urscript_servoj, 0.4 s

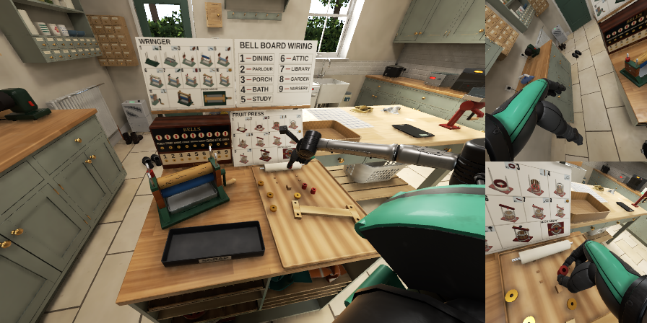R joints 74 88 -88 104 -137 61 -72, 478 -515 142, 30 11 -95, 37 -93 0, 7, tips 16 30 124, 16 59 125, 6 45 63, -10 43 56, -22 42 51. L joints 7 120 25 104 113 -74 26, 419 338 505, 0 0 -100, -100 0 0, 96, tips 15 12 123, 21 -106 124, 4 -106 125, -13 -107 122, -28 -104 102. Torso joints 358. Base. Head -29 35. Camera 90 -43 572, 70 -40 -59, -49 -87 1
servoj([1.2882, 1.5305, -1.5371, 1.8227, -2.3872, 1.0603, -1.2499]) # right
rq_move(236) # right
set_thumb([0.016, 0.030, 0.124]) # right
set_index([0.016, 0.059, 0.125]) # right
set_middle([0.006, 0.045, 0.063]) # right
set_ring([-0.010, 0.043, 0.056]) # right
set_little([-0.022, 0.042, 0.051]) # right
servoj([0.1264, 2.1000, 0.4302, 1.8215, 1.9738, -1.3002, 0.4486]) # left
rq_move(0) # left
set_thumb([0.015, 0.012, 0.123]) # left
set_index([0.021, -0.106, 0.124]) # left
set_middle([0.004, -0.106, 0.125]) # left
set_ring([-0.013, -0.107, 0.122]) # left
set_little([-0.028, -0.104, 0.102]) # left
set_torso([0.358])
set_base([0.000, 0.000, 0.0000])
set_head([-0.5121, 0.6092])

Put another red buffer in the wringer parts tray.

servoj([1.1903, 1.5789, -1.5817, 1.6633, -2.3991, 0.8917, -1.1976]) # right
rq_move(255) # right
set_thumb([0.017, 0.043, 0.120]) # right
set_index([0.017, 0.045, 0.120]) # right
set_middle([0.006, 0.044, 0.063]) # right
set_ring([-0.010, 0.042, 0.056]) # right
set_little([-0.021, 0.041, 0.051]) # right
